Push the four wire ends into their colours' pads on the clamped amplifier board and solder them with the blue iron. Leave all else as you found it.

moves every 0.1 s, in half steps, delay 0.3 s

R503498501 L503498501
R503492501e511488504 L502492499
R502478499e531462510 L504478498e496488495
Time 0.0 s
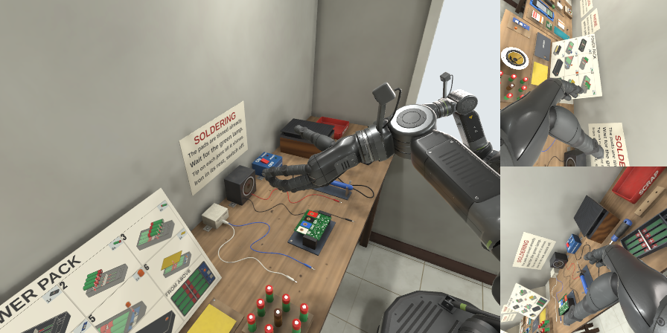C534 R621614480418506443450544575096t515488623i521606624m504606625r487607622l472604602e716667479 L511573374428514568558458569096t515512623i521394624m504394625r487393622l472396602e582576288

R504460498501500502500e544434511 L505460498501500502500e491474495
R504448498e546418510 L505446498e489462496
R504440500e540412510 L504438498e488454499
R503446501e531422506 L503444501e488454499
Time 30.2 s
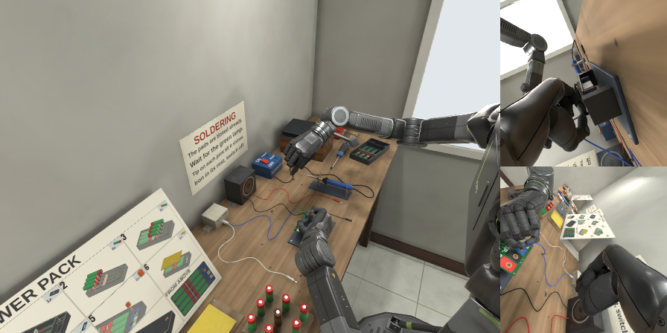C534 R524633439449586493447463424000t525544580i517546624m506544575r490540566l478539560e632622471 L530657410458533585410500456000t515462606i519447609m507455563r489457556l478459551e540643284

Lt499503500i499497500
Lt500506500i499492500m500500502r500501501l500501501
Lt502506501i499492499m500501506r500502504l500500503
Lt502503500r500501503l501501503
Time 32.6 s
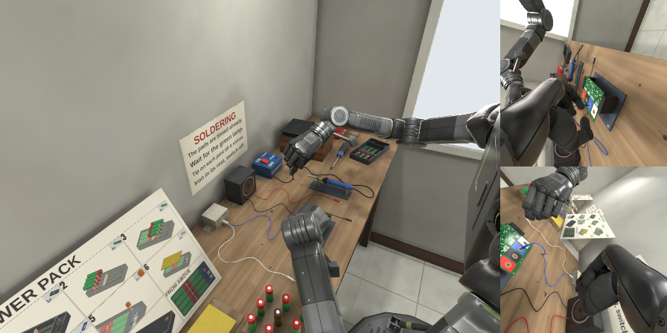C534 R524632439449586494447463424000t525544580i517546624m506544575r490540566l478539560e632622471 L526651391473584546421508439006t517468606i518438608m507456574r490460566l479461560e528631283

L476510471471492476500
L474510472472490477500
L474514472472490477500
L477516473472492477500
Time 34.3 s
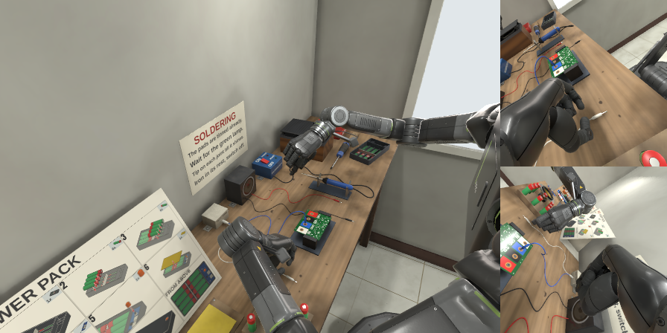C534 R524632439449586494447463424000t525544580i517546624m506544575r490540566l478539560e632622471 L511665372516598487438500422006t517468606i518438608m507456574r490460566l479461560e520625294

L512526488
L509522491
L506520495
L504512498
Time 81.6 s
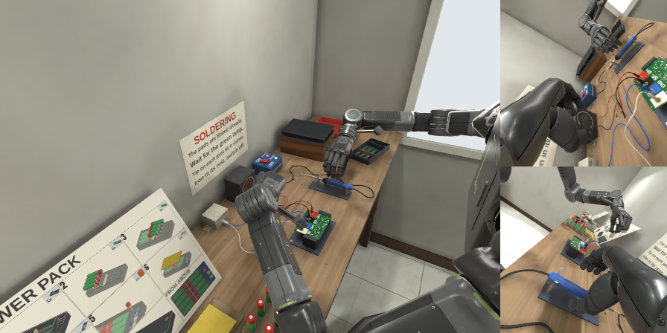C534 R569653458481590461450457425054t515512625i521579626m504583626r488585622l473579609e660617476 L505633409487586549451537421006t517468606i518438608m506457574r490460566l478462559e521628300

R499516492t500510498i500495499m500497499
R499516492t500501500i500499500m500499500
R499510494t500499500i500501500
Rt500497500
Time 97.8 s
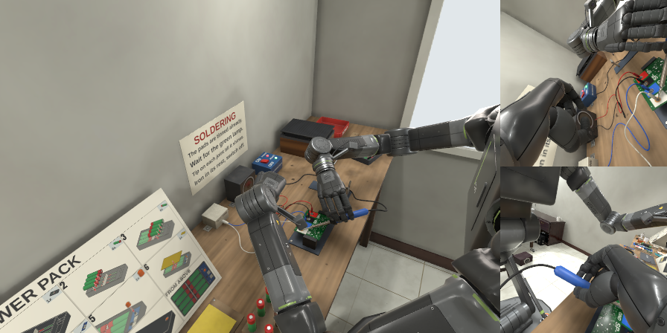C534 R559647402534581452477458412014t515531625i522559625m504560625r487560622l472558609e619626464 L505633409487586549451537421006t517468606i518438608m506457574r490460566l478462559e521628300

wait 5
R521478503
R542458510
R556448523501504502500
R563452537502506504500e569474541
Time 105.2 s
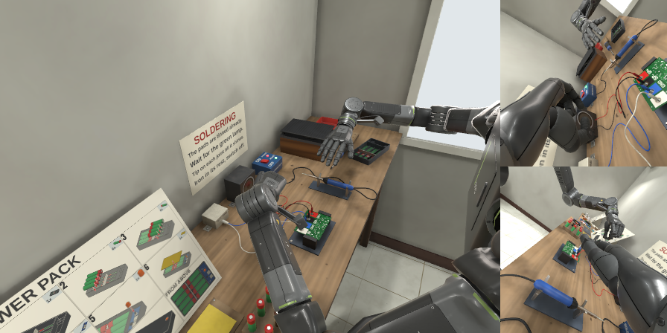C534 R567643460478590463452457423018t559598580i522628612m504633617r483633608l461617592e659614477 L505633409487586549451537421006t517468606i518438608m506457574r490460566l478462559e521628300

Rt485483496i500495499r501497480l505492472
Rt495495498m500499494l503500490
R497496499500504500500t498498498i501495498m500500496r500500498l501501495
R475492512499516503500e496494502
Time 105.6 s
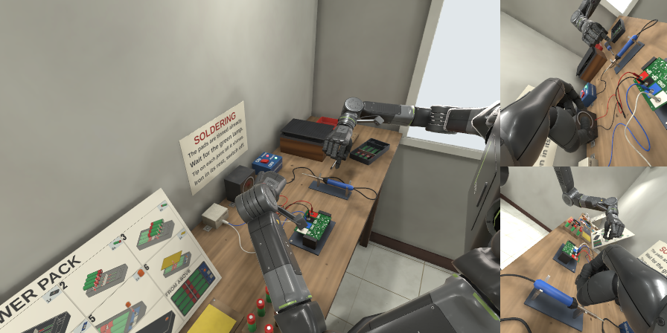C534 R567643460478590463452457423000t527550583i516555626m506544580r490540572l475538571e659614477 L505633409487586549451537421006t517468606i518438608m506457574r490460566l478462559e521628300

R451490527499530503500t499499499
R434486534499538503500i500497499
R432488533499540503500
R430486534500542504500
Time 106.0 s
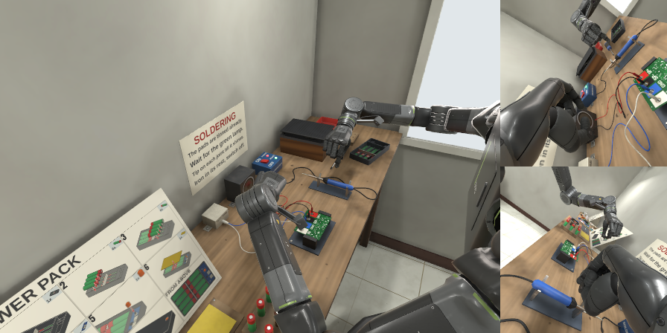C534 R565642461477590464449457425000t521545580i517549624m506543575r490540566l477539560e659614477 L505633409487586549451537421006t517468606i518438608m506457574r490460566l478462559e521628300

R432486533500542504500i500499500
R432484535500542504500
R432486533500542504500i500501501
R432486533500542504500i500502501e473494503
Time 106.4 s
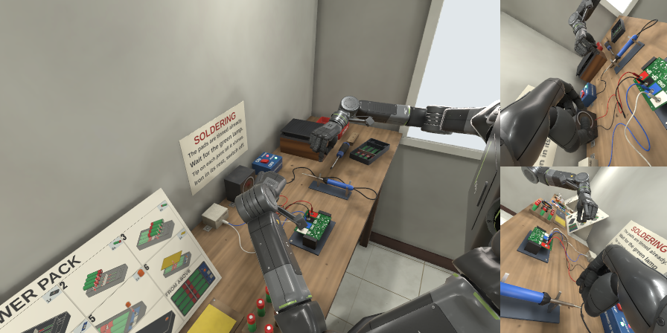C534 R551640468466589471432455442000t521544580i518546624m506543575r490540566l477539559e655615477 L505633409487586549451537421006t517468606i518438608m506457574r490460566l478462559e521628300

R432486533500540504500e471490504
R432488533500540504500
R433492532500540504500
R434502530499536503500
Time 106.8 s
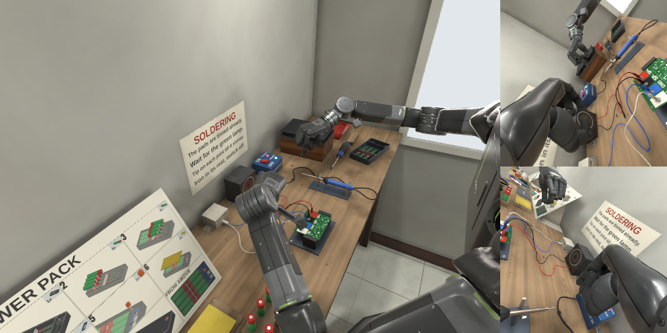C534 R537638476457588481419453464000t521544580i518547624m506543575r490540566l477539559e650615477 L505633409487586549451537421006t517468606i518438608m506457574r490460566l478462559e521628300

R438512528501532502500
R442524526501528502500
R446530527501526502500
R446536527501526502500
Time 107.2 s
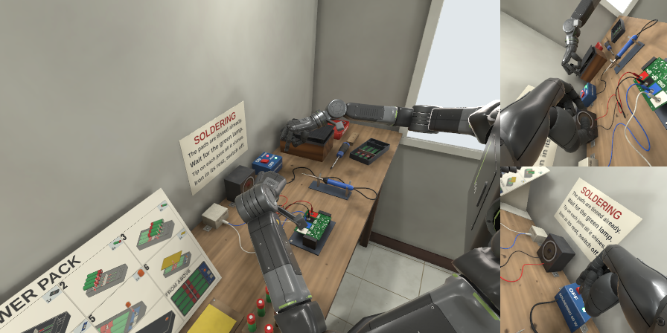C534 R523637483452587492414451486000t521544580i518548625m506543575r490540566l477539559e642613477 L505633409487586549451537421006t517468606i518438608m506457574r490460566l478462559e521628300

R450534525501524502500
R467522515501516502500
hold
hold
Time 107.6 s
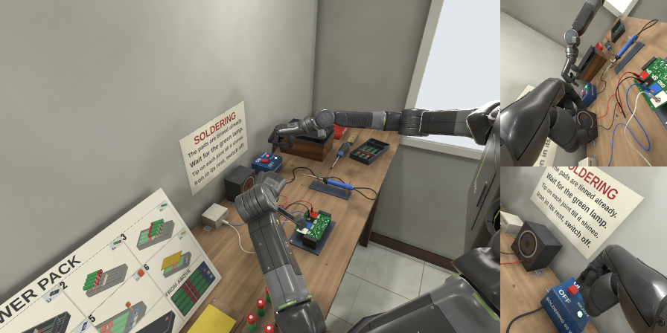C534 R512643490450587501413450502000t521544580i518548625m506543575r490540566l477539559e633615475 L505633409487586549451537421006t517468606i518438608m506457574r490460566l478462559e521628300

hold
hold
R500518500 Lt500503500i500498499
R500534500 Lt499509500i499492499
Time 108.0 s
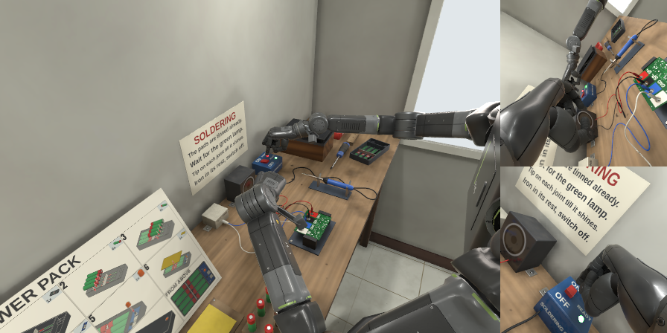C534 R507646492450586504414450508000t521544580i518548625m506543575r490540566l477539559e628616473 L505633409487586549451537421006t517468606i518438608m506457574r490460566l478462559e521628300

R500540500 Lt499513501i499487500
R502530499 Lt498514504i497484505
R502526499 Lt497516511i498483513
R502522499 Lt499515515i499483516
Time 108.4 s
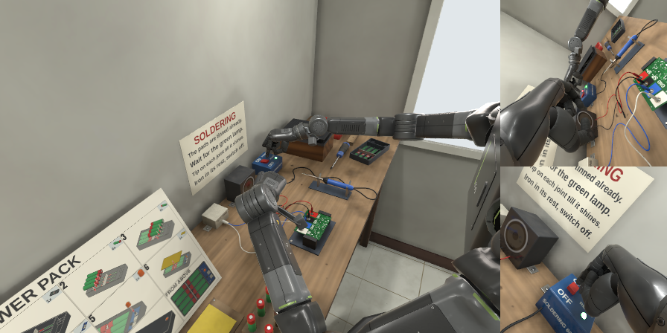C534 R507649492450587504414450508000t521544580i518548625m506543575r490540566l477539559e628618472 L505633409487586549451537421010t517471606i518435607m506457574r490460566l478462559e521628300

R502516499 Lt500519513i500487511
R504512498i499501500 L500498496500498500500t501518506i501488504
R508488494e511488510 L499494478499496498500t501515501i500489500
R515462489 L500488456501494497500t500508499i500490499
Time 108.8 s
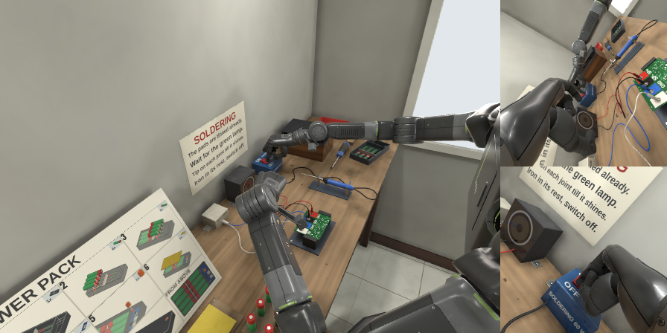C534 R507654492449586504414449508000t521544580i518547624m506543575r490540566l477539559e627620471 L505633409487586549451537421041t515491618i515412621m506457574r490460566l478462559e521628300

R527440477i500501500 L502484442500492496500t499504499
R543436463i500498500 L506480436500490496500
R560446453502496499500i500499500 L504480437500490496500
R568454447504494498500 L503482439500492496500
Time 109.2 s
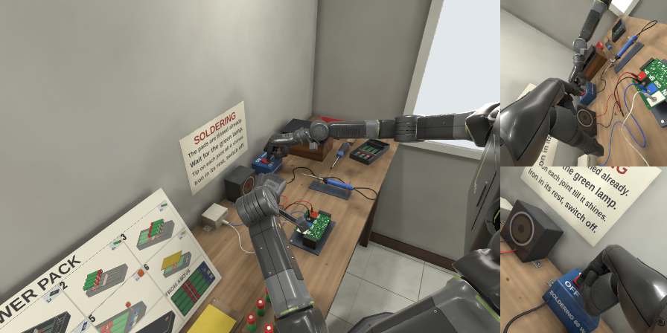C534 R508652491450587504414450508000t521544580i517548624m506543575r490540566l477539559e629618473 L505633405486586549453538420069t516511624i515396624m506457574r490460566l478462559e521627296

R575458448506490499500 L501484440500492496500
R580460448510484498500 L501484440500492496500
R582458449514480498500 L501484440500492496500
R585456450516476497500 L502484442500492496500
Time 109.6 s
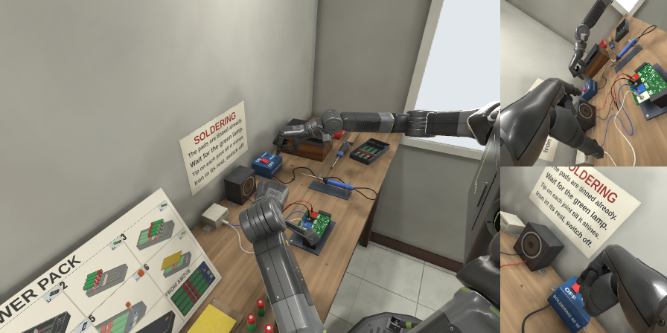C534 R519641483450587505414450506000t521544580i517548625m506543575r490540566l477539559e641616476 L505629392486587548460539417071t515512623i515396624m506457574r490460566l478462559e524625283

R583454451518474496500 L502490462499494498500
R579456455517476494500
R552472470512484497500
hold
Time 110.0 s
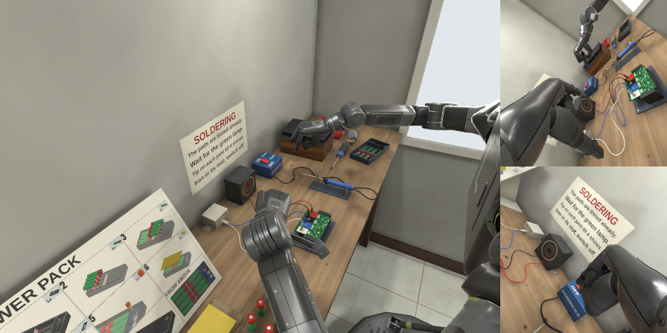C534 R535633473450587507413451491000t521544580i517548625m506543575r490540566l477539559e657610479 L505626381486587548466541415071t515512623i515396624m506457574r490460566l478462559e527621271

hold
R500500500
hold
hold
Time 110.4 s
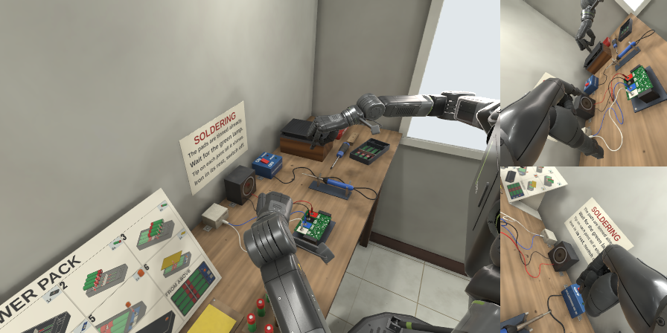C534 R545627467451587509414454478000t521544580i517548625m506543575r490540566l477539559e666603480 L505626379485587547467540415071t515512623i515396624m506457574r490460566l478462559e528620269

hold
R500498500
hold
R500498500
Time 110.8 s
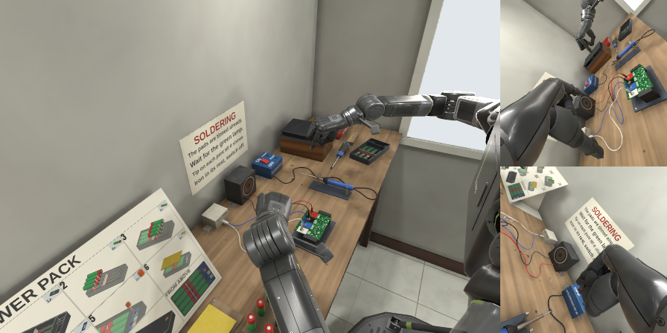C534 R545627467451587509414454477000t521544580i517548625m506543575r490540566l477539559e666603480 L505626379485587547467540415071t515512623i515396624m506457574r490460566l478462559e528620269

hold
hold
hold
hold
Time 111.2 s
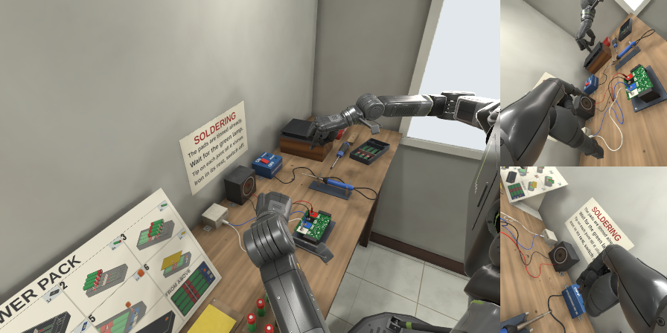C534 R545627467451587509414454477000t521544580i517548625m506543575r490540566l477539559e666603480 L505626379485587547467540415071t515512623i515396624m506457574r490460566l478462559e528620269

hold
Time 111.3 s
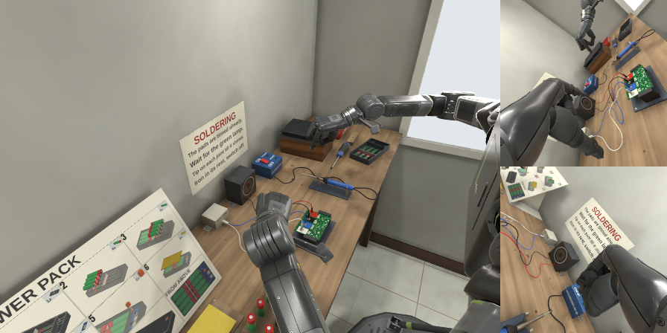C534 R545627467451587509414454477000t521544580i517548625m506543575r490540566l477539559e666603480 L505626379485587547467540415071t515512623i515396624m506457574r490460566l478462559e528620269

hold
hold
hold
hold
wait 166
done
